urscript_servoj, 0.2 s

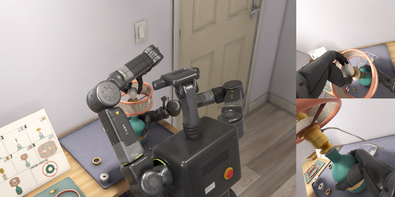R joints 89 57 -94 115 135 -7 16, 487 -37 835, -23 91 -34, 97 25 2, 95, tips 15 -10 123, 21 104 124, 4 98 126, -13 99 122, -28 106 100. L joints 149 1 -99 82 100 -102 104, 489 -42 1057, 0 1 -100, -86 -52 0, 41, tips 15 -15 124, 24 -71 125, 6 -72 125, -10 -40 66, -21 -39 59. Torso joints 140. Base. Camera -534 694 1910, 63 -51 -58, -65 -76 -3
servoj([1.5463, 1.0005, -1.6481, 2.0069, 2.3491, -0.1150, 0.2867]) # right
rq_move(2) # right
set_thumb([0.015, -0.010, 0.123]) # right
set_index([0.021, 0.104, 0.124]) # right
set_middle([0.004, 0.098, 0.126]) # right
set_ring([-0.013, 0.099, 0.122]) # right
set_little([-0.028, 0.106, 0.100]) # right
servoj([2.5949, 0.0200, -1.7199, 1.4256, 1.7441, -1.7756, 1.8206]) # left
rq_move(146) # left
set_thumb([0.015, -0.015, 0.124]) # left
set_index([0.024, -0.071, 0.125]) # left
set_middle([0.006, -0.072, 0.125]) # left
set_ring([-0.010, -0.040, 0.066]) # left
set_little([-0.021, -0.039, 0.059]) # left
set_torso([0.140])
set_base([0.000, 0.000, 0.0000])

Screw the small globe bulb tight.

servoj([1.5531, 1.0008, -1.6535, 2.0067, 2.3492, -0.1167, 0.2905]) # right
rq_move(42) # right
set_thumb([0.014, -0.006, 0.123]) # right
set_index([0.021, 0.101, 0.125]) # right
set_middle([0.005, 0.092, 0.126]) # right
set_ring([-0.013, 0.096, 0.122]) # right
servoj([2.5316, 0.1789, -1.6216, 1.5913, 1.6415, -1.5727, 1.4560]) # left
rq_move(192) # left
set_thumb([0.015, -0.027, 0.123]) # left
set_index([0.023, -0.064, 0.124]) # left
set_middle([0.006, -0.067, 0.124]) # left
set_ring([-0.010, -0.040, 0.063]) # left
set_little([-0.021, -0.039, 0.057]) # left
set_base([0.000, 0.000, -0.0002])
